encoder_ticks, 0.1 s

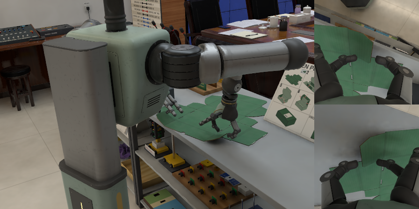R joints 89 37 -110 109 -62 -4 75, 472 -123 31, 1 16 -99, 8 98 16, 40, tips 0 -29 129, 23 103 129, 0 29 130, -23 103 129. L joints 93 47 -114 103 -61 3 49, 502 229 32, -2 -16 -99, 9 98 -16, 40, tips 0 29 129, 23 -103 129, 0 -29 130, -23 -103 129. Torso joints 733. Base. Camera -689 -826 738, 68 62 -38, 65 -75 -7
3064,2468,798,3288,1345,1997,2898,40,0,-29,129,23,103,129,0,29,130,-23,103,129,3107,2586,745,3217,1356,2084,2608,40,0,29,129,23,-103,129,0,-29,130,-23,-103,129,733,0,0,2048

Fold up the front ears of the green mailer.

3026,2522,804,3302,1419,1987,2842,42,0,-31,129,23,102,129,0,29,131,-23,102,129,3073,2630,755,3212,1415,2116,2561,42,0,31,129,23,-102,129,0,-29,131,-23,-102,129,733,0,0,2048
